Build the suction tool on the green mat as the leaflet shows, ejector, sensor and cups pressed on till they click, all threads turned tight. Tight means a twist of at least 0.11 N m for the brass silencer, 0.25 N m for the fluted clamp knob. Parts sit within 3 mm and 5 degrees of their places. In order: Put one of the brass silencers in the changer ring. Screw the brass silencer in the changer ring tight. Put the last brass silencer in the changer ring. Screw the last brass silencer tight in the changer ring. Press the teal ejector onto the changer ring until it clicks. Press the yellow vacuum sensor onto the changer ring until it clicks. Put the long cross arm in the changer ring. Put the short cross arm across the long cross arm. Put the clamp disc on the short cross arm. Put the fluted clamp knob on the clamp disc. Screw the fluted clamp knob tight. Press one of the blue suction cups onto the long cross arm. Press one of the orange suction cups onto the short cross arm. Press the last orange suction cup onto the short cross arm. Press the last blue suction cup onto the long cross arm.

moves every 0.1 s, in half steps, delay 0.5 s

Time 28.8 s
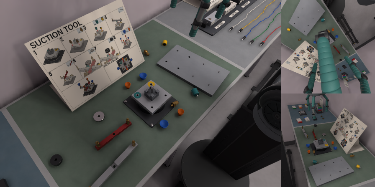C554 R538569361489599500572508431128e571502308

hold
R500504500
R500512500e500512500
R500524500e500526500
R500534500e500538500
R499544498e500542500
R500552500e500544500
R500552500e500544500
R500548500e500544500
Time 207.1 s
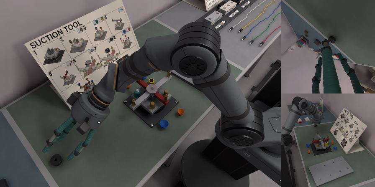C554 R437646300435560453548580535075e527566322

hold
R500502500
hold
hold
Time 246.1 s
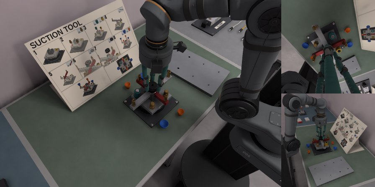C554 R515635357500600501433499574035e567548334

R499498502500616500500
R501498502501616502500
R501498502500616500500
R501498502500618500500
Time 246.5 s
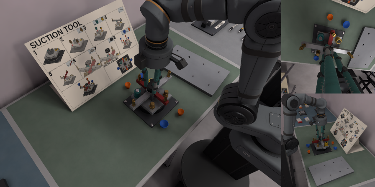C554 R514635357500600500503500600035e565548330

R501498502500618500500
R501498502500616500500
R501498502500616500500
R500498500500616500500
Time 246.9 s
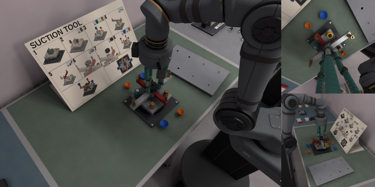C554 R514635357500600500579500562035e563548327

R500498500500618500500
R500498500500618500500
R500498500500616500500
R500498500500616500500
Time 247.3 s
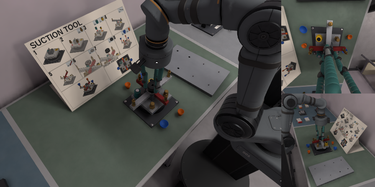C554 R514635357499600500598501479035e561549324

R500498500500616500500
R500498500500608500500
R500498500500568500500
R498498501500526500500
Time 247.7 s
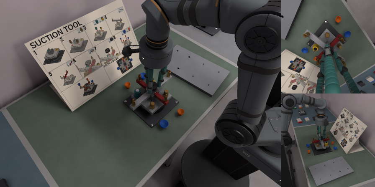C554 R514635357499600501536501407035e559549321

hold
hold
R498498501500498500510
R498498501500498500509
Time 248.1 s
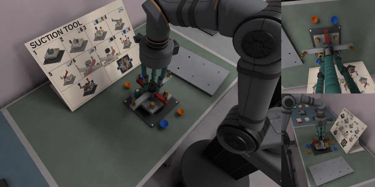C554 R515635357499600501476501403035e558550319

hold
hold
R502500499499492498500
R502500499499452498500
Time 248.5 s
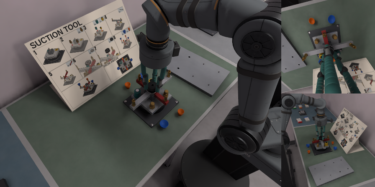C554 R515635357499600501474501403037e558550319

R500502500500408500500e508494512
R499502498500386500500
R500500500500384500500
R500498500498384501500
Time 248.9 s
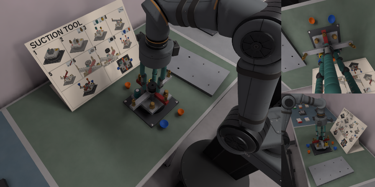C554 R514635358500600501476501403044e558550319

R500500500498384501500
R500500500500382500500
R500500500500382500500
R500500500500384500500
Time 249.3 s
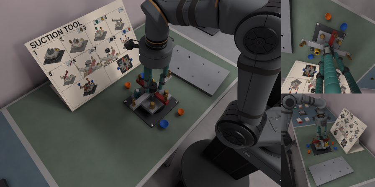C554 R514635357500600501559501420044e559549321

R500500500500384500500
R500500500500384500500
R500500500500384500500
R500500500500384500500
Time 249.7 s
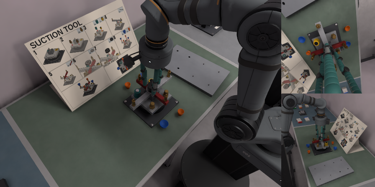C554 R514635357500600501599501484044e561548324

R500500500499384498500e511498524
R500500500499384498500
R501500502498382499500
R500500500498382501500
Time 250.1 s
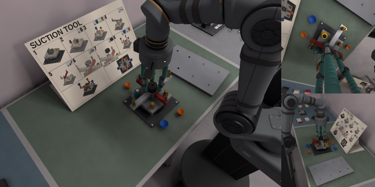C554 R514635357499600501568500573044e563548326

R500500500500384500500
R500500500500384500500
R500500500500384500500
R500500500500384500500
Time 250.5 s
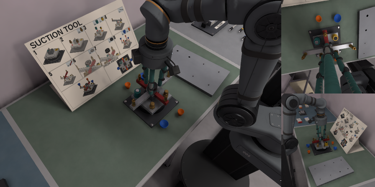C554 R514635357500600501487499599044e565548331

R500498500500384500500
R500498500499384498500
R500500500499392498500
R500502500498432501500
